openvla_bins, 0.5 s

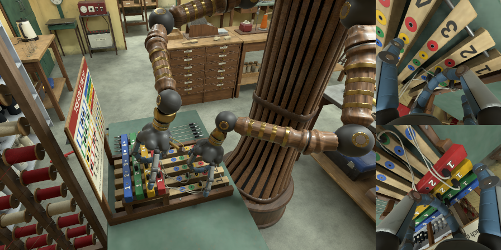R -163 145 861, -36 78 51, -90 -14 -42, 0, tips 0 -5 164, 116 0 177, 0 9 165, -115 0 177. L 43 207 969, -36 78 51, 90 13 43, 0, tips 0 6 164, 116 0 177, 1 -8 165, -115 0 177. Base. Camera 853, -1 -77 -63

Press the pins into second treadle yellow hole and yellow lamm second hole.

127 126 127 128 128 128 0 128 122 131 135 128 125 127 134 133 121 128 125 128 126 127 128 128 128 0 128 134 132 135 128 125 128 121 134 121 128 125 128 128 128
